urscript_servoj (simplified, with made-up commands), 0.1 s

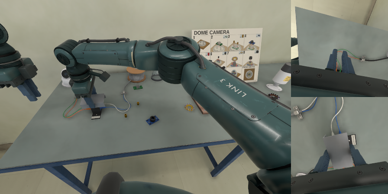R joints 101 -11 -100 54 98 -83 161, 529 103 71, 15 -2 -99, -98 11 -15, 52. L joints 118 43 -117 79 111 -88 114, 530 291 129, -1 1 -100, 99 -11 -1, 14. Torso joints 263. Base. Head -14 40. Camera 112 -21 400, 74 -19 -64, -24 -97 0
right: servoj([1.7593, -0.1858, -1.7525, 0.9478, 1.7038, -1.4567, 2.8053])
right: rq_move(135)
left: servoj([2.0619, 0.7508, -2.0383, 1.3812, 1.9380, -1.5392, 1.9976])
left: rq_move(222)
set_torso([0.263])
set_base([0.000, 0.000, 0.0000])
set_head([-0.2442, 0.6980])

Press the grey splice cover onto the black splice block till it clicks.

right: servoj([1.7519, -0.1818, -1.7553, 0.9533, 1.6982, -1.4507, 2.8072])
right: rq_move(158)
set_head([-0.2412, 0.6955])
